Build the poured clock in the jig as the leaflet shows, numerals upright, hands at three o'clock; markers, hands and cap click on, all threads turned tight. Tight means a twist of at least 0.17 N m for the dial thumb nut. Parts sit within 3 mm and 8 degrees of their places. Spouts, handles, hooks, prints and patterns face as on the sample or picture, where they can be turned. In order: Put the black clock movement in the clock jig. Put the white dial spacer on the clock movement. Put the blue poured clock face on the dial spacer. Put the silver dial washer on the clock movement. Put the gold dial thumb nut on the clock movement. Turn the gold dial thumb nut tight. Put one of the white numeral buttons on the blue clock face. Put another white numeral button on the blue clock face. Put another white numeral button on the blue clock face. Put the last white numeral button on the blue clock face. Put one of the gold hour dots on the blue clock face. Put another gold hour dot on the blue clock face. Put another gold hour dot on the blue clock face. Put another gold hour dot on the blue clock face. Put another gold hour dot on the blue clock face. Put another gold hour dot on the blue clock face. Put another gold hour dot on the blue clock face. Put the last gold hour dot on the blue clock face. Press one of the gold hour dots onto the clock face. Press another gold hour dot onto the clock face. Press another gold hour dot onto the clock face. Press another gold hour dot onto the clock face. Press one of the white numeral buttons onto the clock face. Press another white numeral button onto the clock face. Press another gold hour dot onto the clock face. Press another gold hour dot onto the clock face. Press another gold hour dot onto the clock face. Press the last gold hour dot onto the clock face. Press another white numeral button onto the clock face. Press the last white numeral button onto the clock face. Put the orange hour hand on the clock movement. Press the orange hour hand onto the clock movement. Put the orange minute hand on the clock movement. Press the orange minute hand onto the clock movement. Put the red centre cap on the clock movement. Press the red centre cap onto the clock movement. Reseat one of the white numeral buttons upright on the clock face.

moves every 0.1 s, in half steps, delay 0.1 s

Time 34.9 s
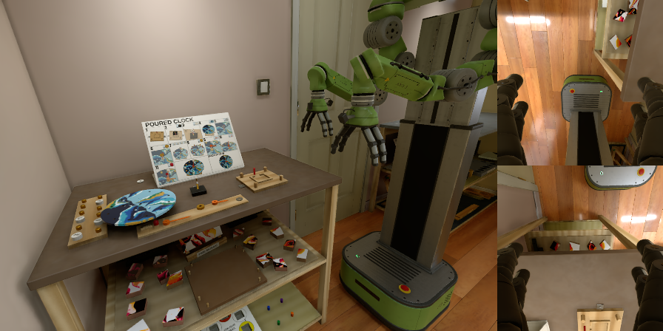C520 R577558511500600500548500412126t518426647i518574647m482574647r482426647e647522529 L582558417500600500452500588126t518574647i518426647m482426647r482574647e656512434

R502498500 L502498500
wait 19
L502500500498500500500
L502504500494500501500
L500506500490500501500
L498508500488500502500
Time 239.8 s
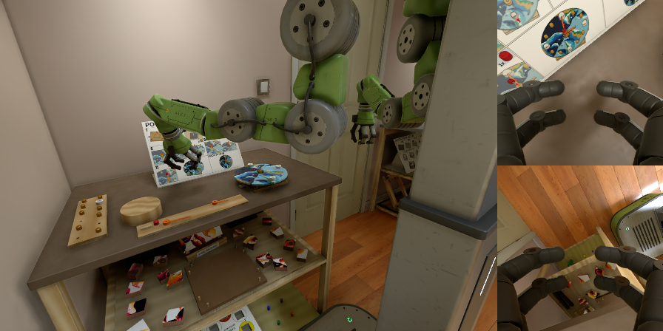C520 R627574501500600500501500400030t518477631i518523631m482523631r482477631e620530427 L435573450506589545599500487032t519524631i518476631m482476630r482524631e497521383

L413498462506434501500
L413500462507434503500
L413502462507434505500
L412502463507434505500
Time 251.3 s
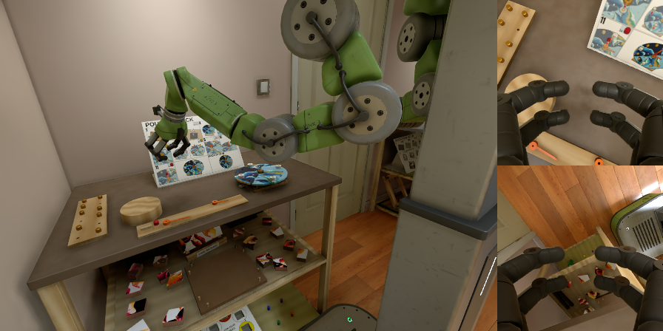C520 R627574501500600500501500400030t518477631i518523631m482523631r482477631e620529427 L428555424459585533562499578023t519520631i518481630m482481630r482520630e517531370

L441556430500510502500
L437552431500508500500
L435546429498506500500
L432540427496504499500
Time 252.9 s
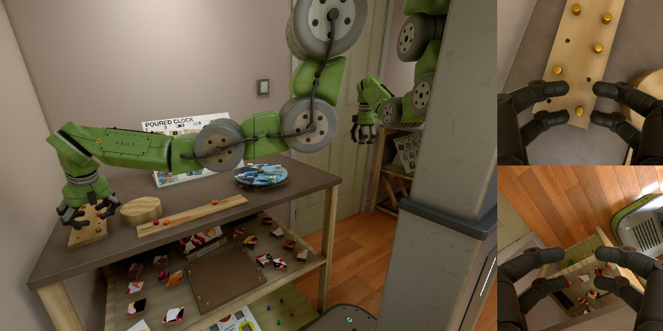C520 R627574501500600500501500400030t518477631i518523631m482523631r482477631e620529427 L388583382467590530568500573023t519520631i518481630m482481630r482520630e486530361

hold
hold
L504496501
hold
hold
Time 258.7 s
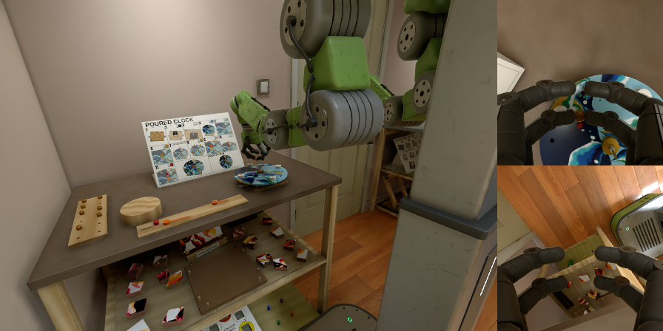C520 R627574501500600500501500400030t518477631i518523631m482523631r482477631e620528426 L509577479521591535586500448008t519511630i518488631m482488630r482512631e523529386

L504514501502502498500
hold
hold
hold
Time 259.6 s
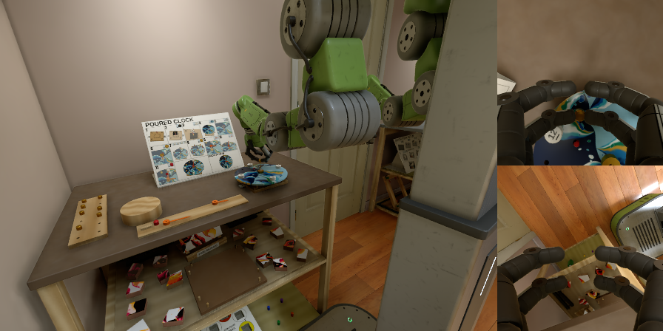C520 R627574501500600500501500400030t518477631i518523631m482523631r482477631e620528426 L511579481524590537584500446008t519511630i518488631m482488631r482512631e524531386

hold
hold
L502506502
L503514506
L501516504
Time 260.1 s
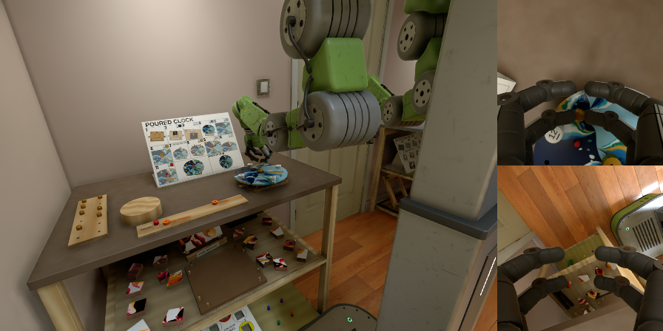C520 R627574501500600500501500400030t518477631i518523631m482523631r482477631e620528426 L511580481524590537584500446008t519511630i518488631m482488631r482512631e524531386

L500514500
L498510498
L498506498r500493497
L498502498
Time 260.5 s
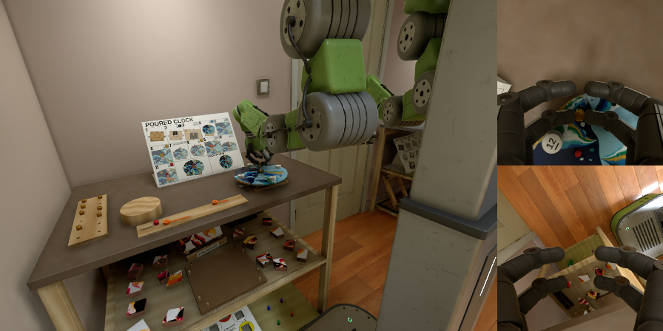C520 R627574501500600500501500400030t518477631i518523631m482523631r482477631e620528426 L511584482524590537584500446008t519511630i518488631m482488631r482512631e523532387

hold
Lm500505497
hold
Lt500503500i500498500m500502497r500496497
Lt500508500i500493500m500496497r500502497
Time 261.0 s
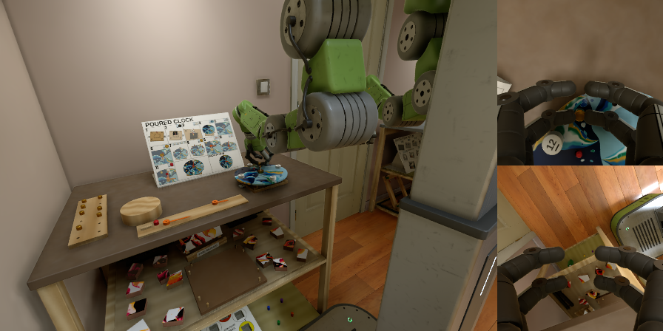C520 R627574501500600500501500400030t518477631i518523631m482523631r482477631e620528426 L511584482524590537584500446008t519511630i518488631m482488631r482512631e523532387

Lm500495498r500503498
Lm500495498r500504498
Lm500495501r500505500
Lm500497502r500504502
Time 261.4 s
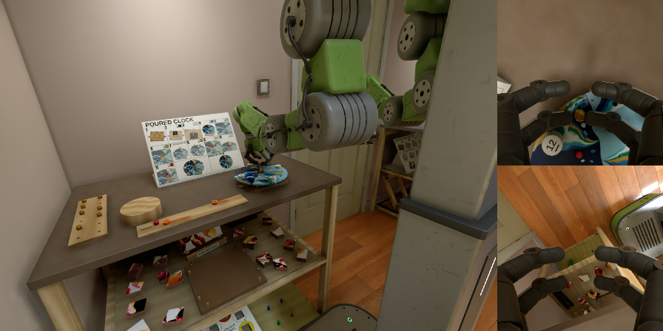C520 R627574501500600500501500400030t518477631i518523631m482523631r482477631e620528426 L511584482524590537584500446021t519519631i518482631m482484628r482515628e523532387

L500496498r500503502
L500484498r500502502
L497472496
L484466488500494500500
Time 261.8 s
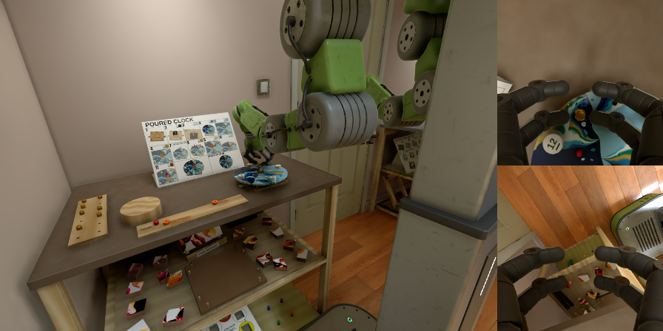C520 R627574501500600500501500400030t518477631i518523631m482523631r482477631e620528426 L511583482524590537584500446023t519520630i518481631m482481630r482519630e523532387

L464466477500488500500
L438476463500482500500
L416490450500476500500
L407500443500472500500
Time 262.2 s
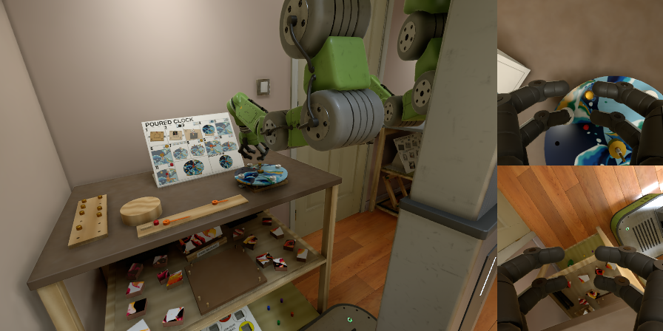C520 R627574501500600500501500400030t518477631i518523631m482523631r482477631e620528426 L503576478520590539588500453023t519520630i518481631m482481630r482519631e522530384

L405500443500472500500
Re500498500 L407500445500472500500e487512480
L407500445500472500500
L407500443498470502500
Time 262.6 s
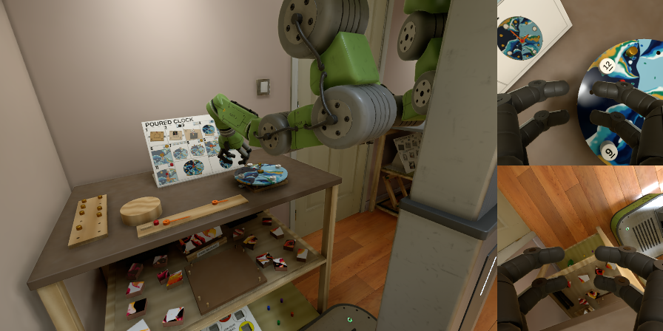C520 R627574501500600500501500400030t518477631i518523631m482523631r482477631e620528426 L482576466513590543596500472023t519520630i518481631m482481630r482519631e520531378

L407498445498470502500
L407500445500472502500
L407498443500472502500
L407498443498472500500
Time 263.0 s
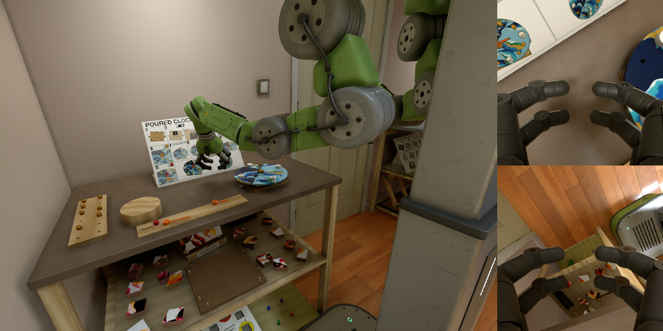C520 R627574501500600500501500400030t518477631i518523631m482523631r482477631e620528426 L464576456504590544600500491023t519519630i518481631m482481630r482519631e516531376

L407500443500472500500
L407500443500472502500
L409500443498472502500
L409498443498470502500
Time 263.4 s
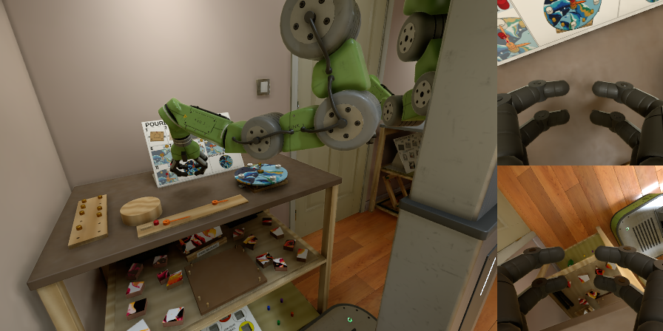C520 R627574501500600500501500400030t518477631i518523631m482523631r482477631e620528426 L441576442494590544599499515023t519519630i518481631m482481630r482519631e510530375

L409498443500470502500
L409498445500472502500
L409498445498472502500
L409498443500472502500
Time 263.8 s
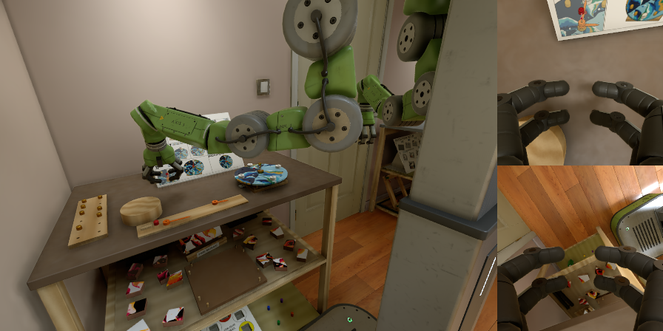C520 R627574501500600500501500400030t518477631i518523631m482523631r482477631e620528426 L423576431486590542594499533023t519519630i518481631m482481630r482519631e500528374

L409498443500472502500
L409498443498472500500
L409498443498470500500
L409498443500470502500
